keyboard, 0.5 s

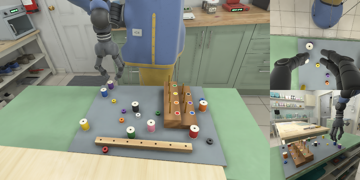R -153 399 658, -1 100 -1, 99 1 -15, 33, tips 0 -29 177, 15 27 178, -15 27 178. Camera 509, -5 61 79, 100 9 0

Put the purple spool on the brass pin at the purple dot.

> a20 f21 w18 l2 x1
